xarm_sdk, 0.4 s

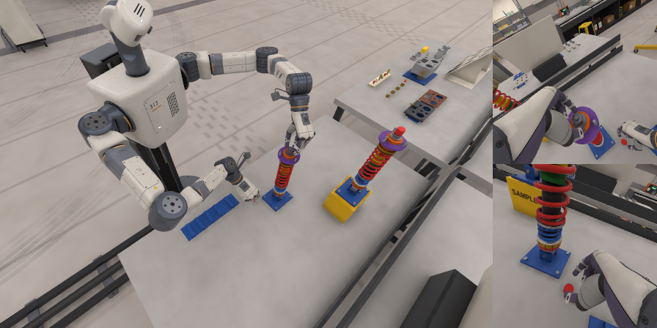R 517 34 56, 12 32 -94, 94 -34 0, 21, tips 15 22 124, 15 72 125, 6 43 74, -10 40 66, -21 39 60. L 611 103 368, -14 -21 -97, -85 53 0, 17, tips 15 -25 124, 15 -70 125, 6 -43 71, -10 -39 63, -21 -39 58. Base. Camera 721 -455 987, -28 54 -80, 87 49 3
right.set_servo_cartesian([516.9, 34.4, 56.2, 179.7, -20.2, 70.0])
right.set_gripper_position(186)
right.move_thumb(15.1, 21.6, 124.4)
right.move_index(15.4, 72.0, 125.1)
right.move_middle(6.2, 43.2, 74.5)
right.move_ring(-10.1, 39.8, 66.4)
right.move_little(-21.5, 39.0, 59.7)
left.set_servo_cartesian([611.0, 102.9, 368.1, 179.7, -14.7, -121.7])
left.set_gripper_position(148)
left.move_thumb(14.8, -24.8, 123.9)
left.move_index(15.4, -69.6, 125.0)
left.move_middle(6.5, -43.4, 70.9)
left.move_ring(-9.8, -39.2, 62.6)
left.move_little(-21.4, -39.0, 57.6)
base.move(0.0, 0.0, 0.0)

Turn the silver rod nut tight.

right.set_servo_cartesian([517.0, 34.3, 56.2, 179.7, -20.1, 70.0])
right.set_gripper_position(190)
right.move_thumb(15.2, 20.7, 124.4)
right.move_index(15.2, 72.1, 125.0)
right.move_middle(6.1, 43.3, 74.6)
right.move_ring(-10.1, 39.9, 66.7)
right.move_little(-21.5, 39.0, 59.1)
left.set_servo_cartesian([610.1, 102.2, 368.4, 179.9, -14.6, -76.7])
left.set_gripper_position(101)
left.move_thumb(14.8, -28.7, 123.9)
left.move_index(14.4, -66.6, 125.0)
left.move_middle(6.5, -43.3, 73.9)
left.move_ring(-9.7, -40.0, 66.1)
left.move_little(-21.1, -38.9, 59.7)
base.move(-0.1, 0.0, 0.0)
